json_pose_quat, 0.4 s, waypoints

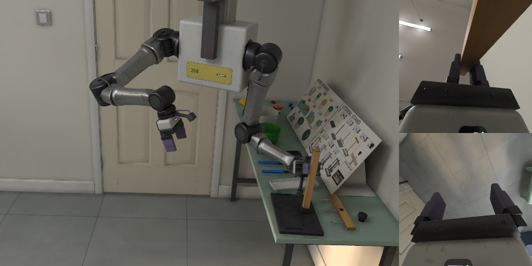R 453 30 262, -8 32 -94, 99 9 -6, 94. L 295 511 199, 83 33 45, -37 93 0, 21. Base. Camera 1691 609 932, -84 -33 -42, -39 92 6
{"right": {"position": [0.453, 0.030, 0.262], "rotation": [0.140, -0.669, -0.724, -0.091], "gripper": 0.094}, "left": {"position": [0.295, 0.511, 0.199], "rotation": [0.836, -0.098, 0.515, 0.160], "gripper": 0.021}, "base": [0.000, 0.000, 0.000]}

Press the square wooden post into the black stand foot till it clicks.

{"right": {"position": [0.454, 0.029, 0.263]}, "left": {"position": [0.296, 0.511, 0.201], "rotation": [0.831, -0.102, 0.522, 0.159], "gripper": 0.000}}
